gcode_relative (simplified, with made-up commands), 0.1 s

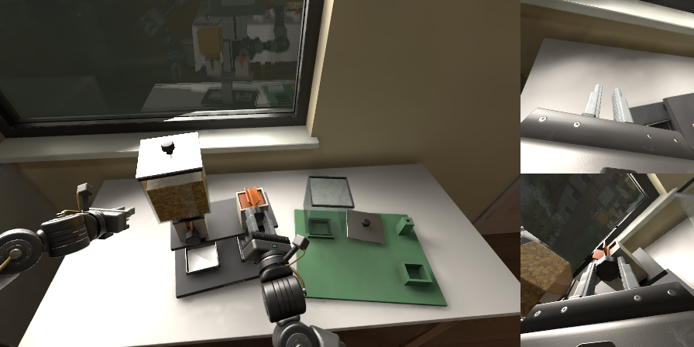R 523 52 239, 94 34 1, 29 -78 -56, 37. L 553 440 171, 79 0 -62, 0 -100 0, 20. Base. Camera 132 8 758, 72 7 -69, 9 -100 0

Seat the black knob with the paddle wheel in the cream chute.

T1 G91 G1 X0.0 Y0.9 Z-7.4 A0.0 B0.0 C0.0 S27.4
T2 G91 G1 X0.0 Y0.0 Z0.0 A0.0 B0.0 C0.0 S20.4
